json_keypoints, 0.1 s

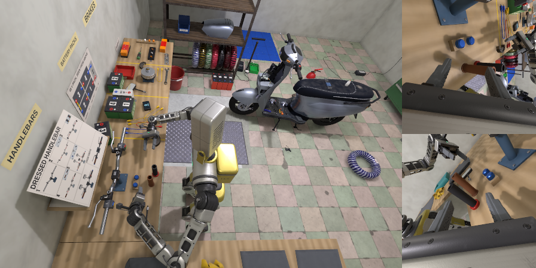R 381 -209 117, 4 98 -19, 84 -14 -53, 64. L 414 110 143, 14 -75 -65, -45 -63 63, 67. Base. Camera 201 466 1353, -12 -54 -83, -99 4 12
{"right": {"points": [375.9, -327.1, 139.8, 345.8, -203.6, 139.7, 416.0, -215.0, 95.2]}, "left": {"points": [397.9, 199.1, 221.3, 394.8, 82.0, 170.5, 433.7, 137.3, 115.5]}, "base": [0.0, 0.0, 0.000]}

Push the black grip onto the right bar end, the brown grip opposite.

{"right": {"points": [371.5, -312.3, 142.4, 336.5, -190.6, 131.4, 410.4, -201.7, 93.3]}, "left": {"points": [386.1, 193.0, 210.6, 377.8, 76.8, 158.3, 428.4, 128.0, 109.2]}}
